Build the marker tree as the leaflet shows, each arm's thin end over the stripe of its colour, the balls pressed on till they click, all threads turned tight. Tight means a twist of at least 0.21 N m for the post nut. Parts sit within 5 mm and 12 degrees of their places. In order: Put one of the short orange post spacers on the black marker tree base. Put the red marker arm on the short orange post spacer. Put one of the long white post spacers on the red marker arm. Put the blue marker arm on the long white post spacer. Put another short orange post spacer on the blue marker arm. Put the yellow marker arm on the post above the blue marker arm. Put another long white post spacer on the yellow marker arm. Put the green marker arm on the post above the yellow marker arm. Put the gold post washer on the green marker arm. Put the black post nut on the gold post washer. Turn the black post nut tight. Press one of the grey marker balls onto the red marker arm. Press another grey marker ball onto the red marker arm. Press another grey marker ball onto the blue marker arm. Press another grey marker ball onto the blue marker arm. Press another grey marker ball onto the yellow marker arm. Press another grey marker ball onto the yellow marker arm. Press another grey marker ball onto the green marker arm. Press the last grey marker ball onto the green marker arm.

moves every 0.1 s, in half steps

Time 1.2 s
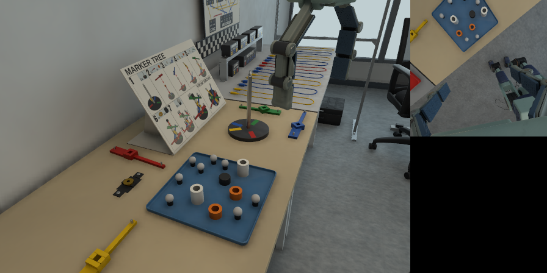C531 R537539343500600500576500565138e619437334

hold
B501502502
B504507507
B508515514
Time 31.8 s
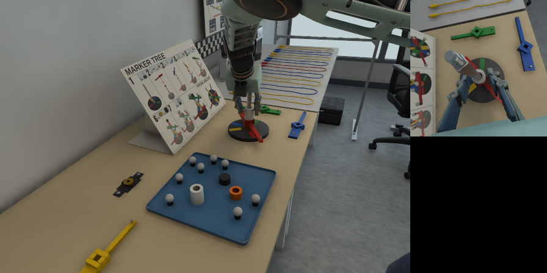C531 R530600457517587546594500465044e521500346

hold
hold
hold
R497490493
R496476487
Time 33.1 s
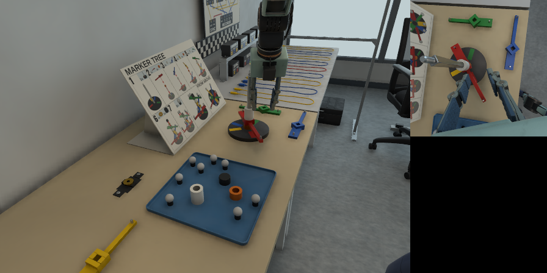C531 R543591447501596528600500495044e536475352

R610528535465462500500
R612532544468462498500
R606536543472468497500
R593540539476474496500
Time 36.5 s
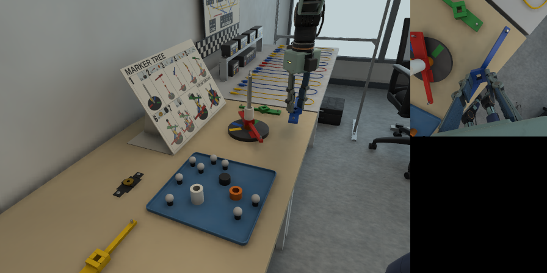C531 R568596460499600500588501547031e558484386

R438394497498440500500e496450463
R435398499498438500500
R435402499498436500500
R435406499500436500500
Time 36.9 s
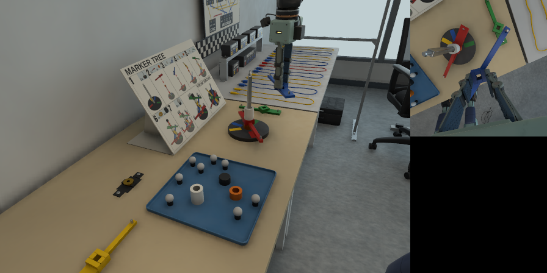C531 R554574459500600499557500582031e558474378

R433410499500438500500
R433414499500438500500
R433424499500440502500
R437436499500446502500e496500497
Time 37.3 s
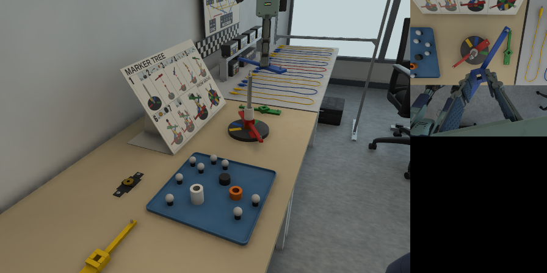C531 R540556459500600500514500599031e559469375

R445456501498454500500
R453474500498462500500
R469502501500474502500
R480522499500484502500
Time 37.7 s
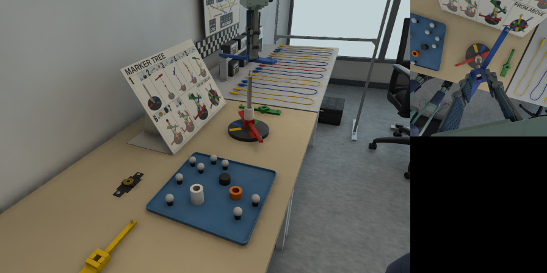C531 R531552459500600499488501599031e557472376

R490528498500492500500
R496524501
hold
R500502500
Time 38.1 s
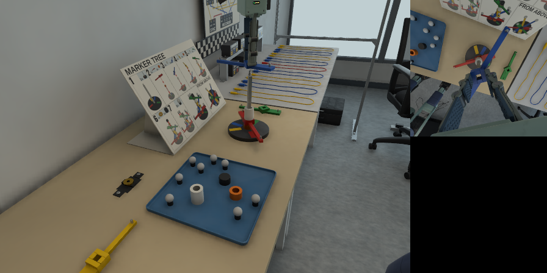C531 R530557459500600499486501599031e556473377

hold
hold
R502508500502500502500
R502518500501500504500
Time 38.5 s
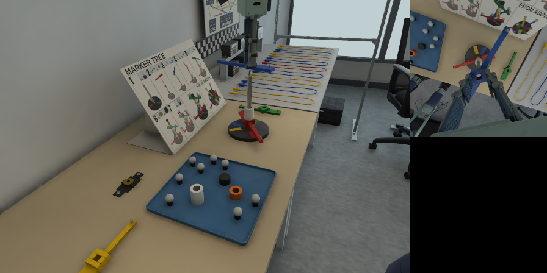C531 R530558459499600500486500599031e556473376

R502524500
R500528500
R500532500
R500536500
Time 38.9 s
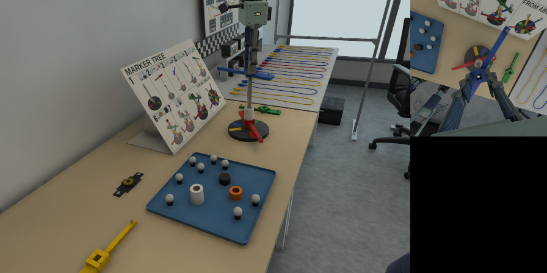C531 R530563459498600500486500599031e556474377

R500550500
R500564500
R500578500e484530511
R500582500
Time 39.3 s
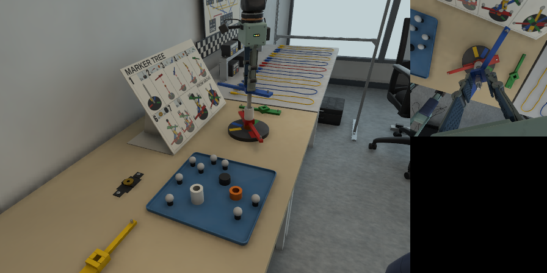C531 R530579459498600499486501599031e554479379

R500574500
R500558500
R500538500
R500522500500500500513
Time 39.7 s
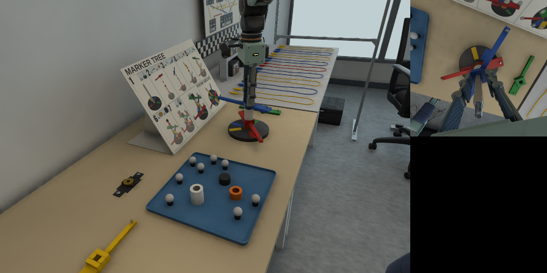C531 R530591459498600500486500599031e552484382

R500510500
hold
hold
hold
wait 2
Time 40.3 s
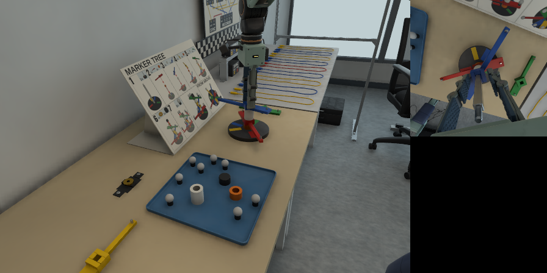C531 R530592459498600500486500599045e552485382

R500488500
R498474500
R490464498500494502500
R479462494499486504500
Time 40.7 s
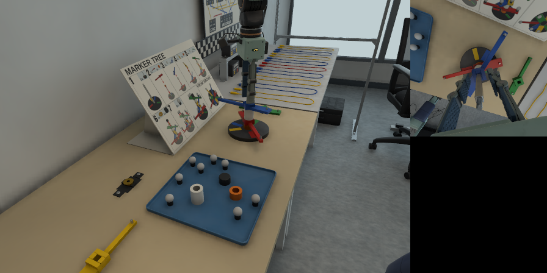C531 R529586458497600499483500599045e553483381

R464472484497478508500
R453490465494468509500
R454506435494458513500e499474480
R460514406491450517500
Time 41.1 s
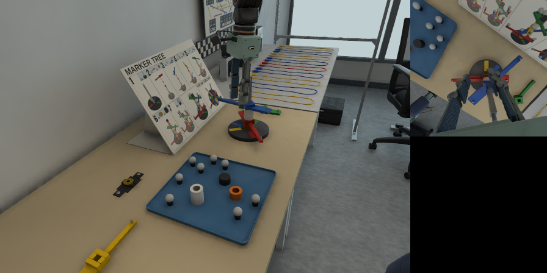C531 R520584448490599494458502591045e553478378

R470520381489448518500
R480524373489450516500
R488526372487452516500
R492528369485454514500
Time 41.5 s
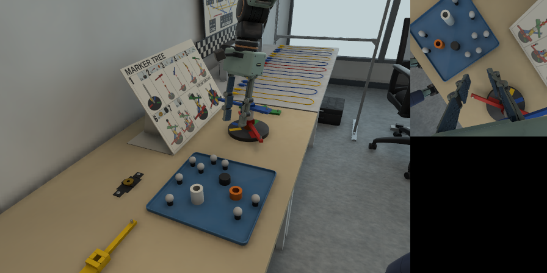C531 R515590420482596480427500568045e558468373

R496530371486456512500e506482487
R495532375484458511500e499490492
R496536382484462509500
R499540392487466506500
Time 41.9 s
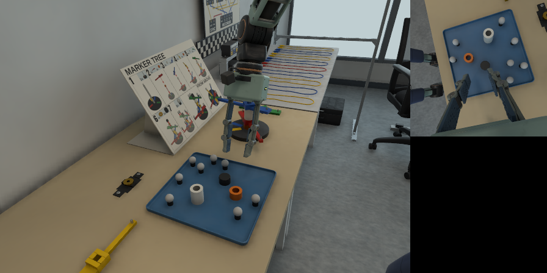C531 R515597393483592465410500543045e559465370

R496542418489478504500
R494544442493486503500
R495536471
R496524485
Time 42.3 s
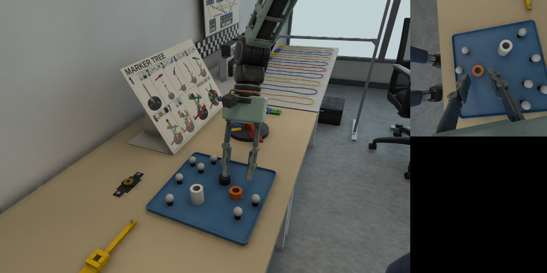C531 R514605382485591460406500534045e556469372

R499512494
hold
hold
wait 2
R498508498
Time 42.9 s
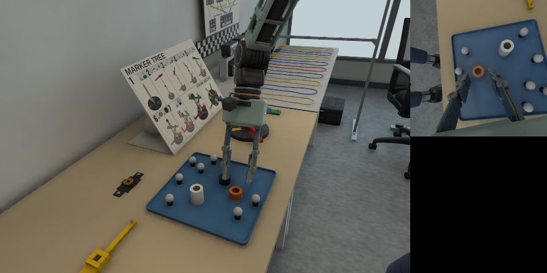C531 R513606381485591460406500534045e556470372

R497518493498500500500
R496528487
R496532485
R496526487
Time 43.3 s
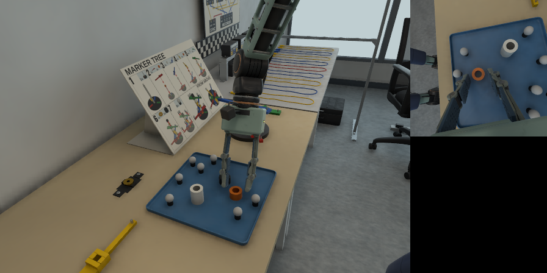C531 R513611380485590459406500534045e554473374

R497516491500500500475
R499508496
hold
hold
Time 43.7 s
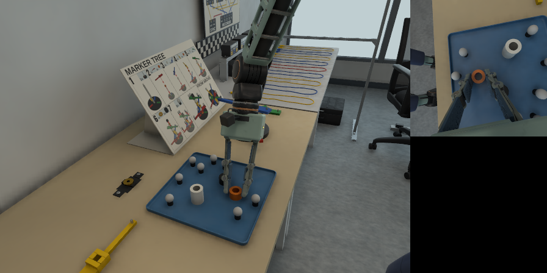C531 R512614378485590459406500534031e553475375

R500490500
R501474504e501482482
R503450517500506500500e512468478
R509432532500512500500
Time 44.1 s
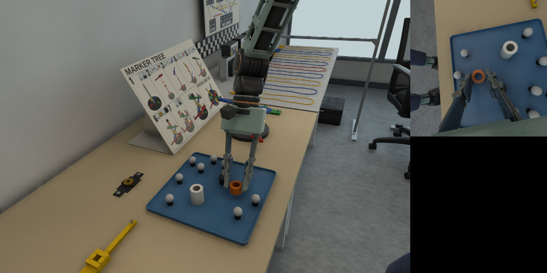C531 R513608379484590460407500536031e554471372

R516420562500522500500
R520416583498530500500
R522418595498534500500
R524422598498536500500
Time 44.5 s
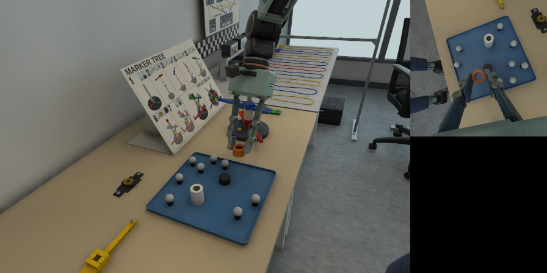C531 R517590396477590464416500555031e564462371

R525424600500538500500
R525426602500538500500
R525426604500538500500e519494505
R524426606500538500500
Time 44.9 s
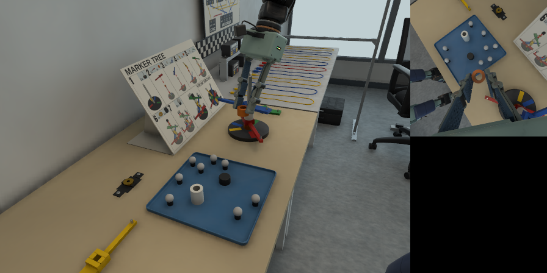C531 R522574419467590472435501576031e570459371

R525430604500538500500
R526432606500540500500
R526436606502540500500
R525444600502538500500
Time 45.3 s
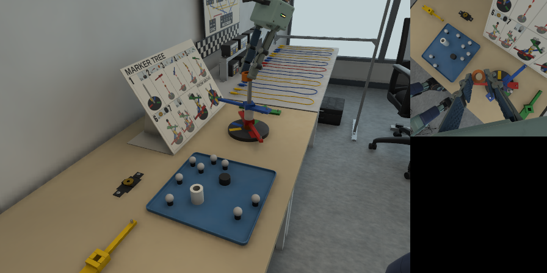C531 R528558442461590482460501592031e574460375

R519458587502532502500
R516474572500526500500
R512500549500518500500
R507520532502512500500
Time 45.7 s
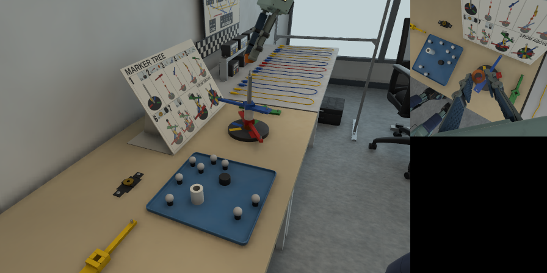C531 R531553457458590490479501598031e576465381

R504526515
R501522504502502500500
R500512500500502500500
hold
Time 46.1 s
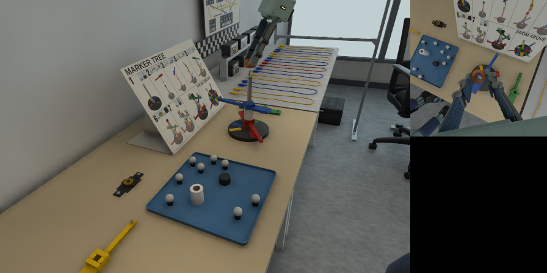C531 R532557459458590492482501598031e576467383

R500500500
hold
R500502500
R502510498
R502520498
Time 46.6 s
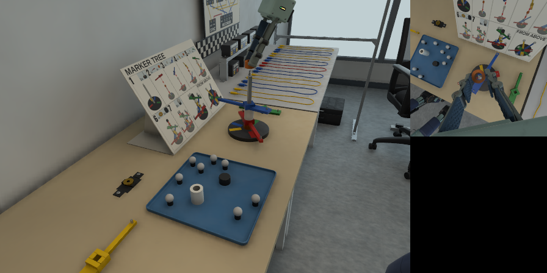C531 R532558459458590492482501598031e575467383

R500528500e491508505
R500532502e491512507
R500538500502500500500e495512507
R500544498
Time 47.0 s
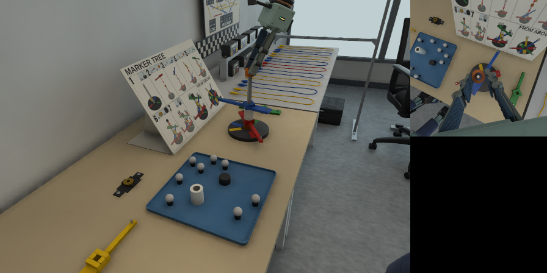C531 R532565459458590492482501598031e574469384

R500560500
R500578500
R500580500
R500566500
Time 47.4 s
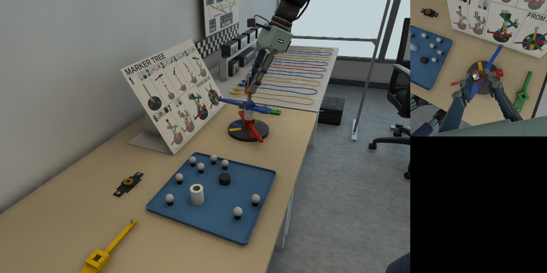C531 R532581459457590492482500598031e573475388

R500546500
R500526500500500500513
R500512500
hold
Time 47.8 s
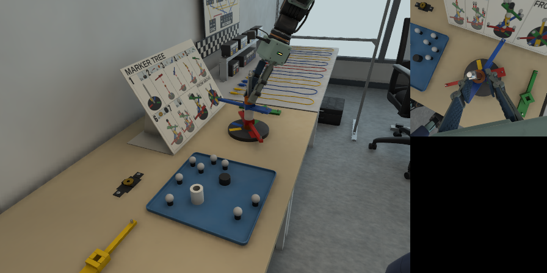C531 R532588459457590492482501598040e573479391

hold
hold
R500500500
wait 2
R506488501
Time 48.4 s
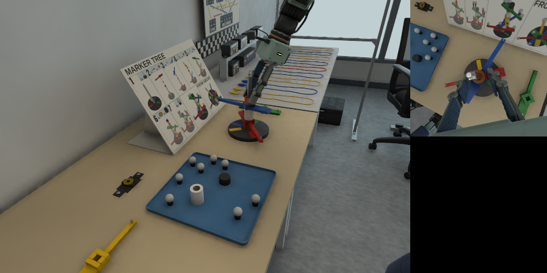C531 R532588459457590492482500598044e573479391

R512476502
R522462500500506498500
R531456497500514498500
R532462491503524496500e498452463
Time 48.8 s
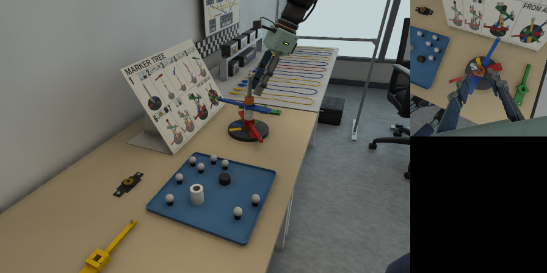C531 R536580459458591495487500599044e575473387

R530478481501536492500
R515490462502546490500
R502498443500554488500
R477504421498556486500
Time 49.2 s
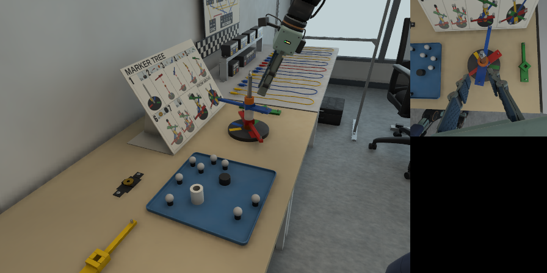C531 R540578449466594511526499596044e572461374

R456508405496558487500
R440512400494554489500
R434514403494548489500e429492408
R427516406493546491500e425504408
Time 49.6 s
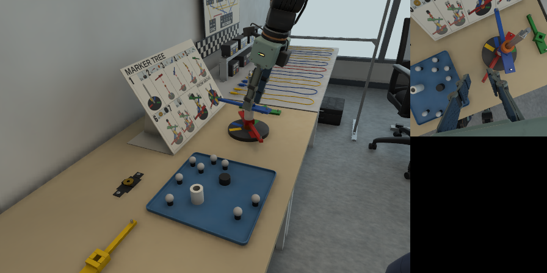C531 R527580428480596518561498579044e559454354

R421516405493544493500e427514408
R419516405493544493500
R416518402493544495500
R412518401492542497500
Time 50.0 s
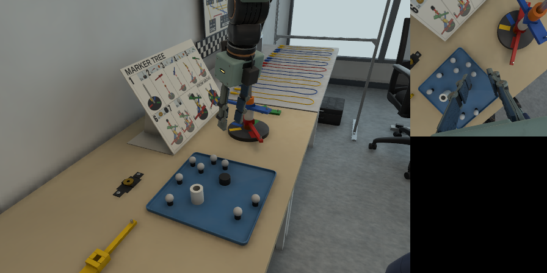C531 R509584407490598518584498555044e544459334

R411518403490542496500
R413518406490540496500e447552420
R411520405492540499500
R409520405492540499500
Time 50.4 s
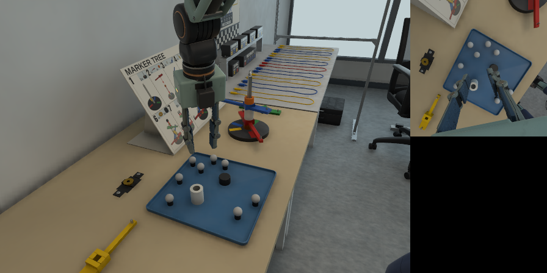C531 R490588386498599514596498527044e533469316

R409520405492540499500
R411520407492538501500
R413522408491538503500e473554459
R412522410491538503500
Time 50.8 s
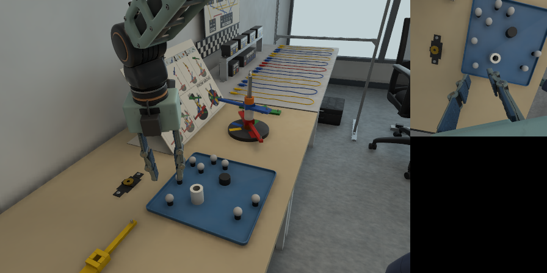C531 R471592365502600508600498498044e526481305

R409524407493538503500
R410524409493536505500
R410526411493536505500
R417530418493534505500e479564494
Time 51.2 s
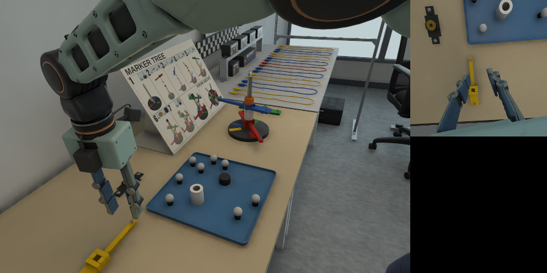C531 R454597347503600504596499474044e521495301

R424534424493530505500e480564501
R441538443495522505500e483556505
R459540465495516505500
R478536484497510504500
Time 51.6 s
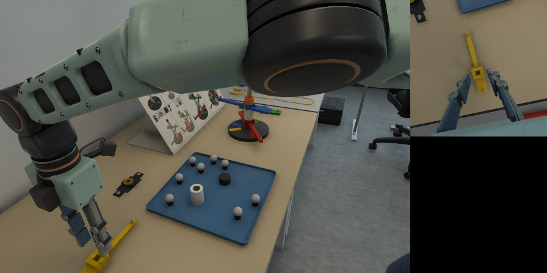C531 R441605334501600500590499457044e517508301

R492524497
R498512502
hold
hold
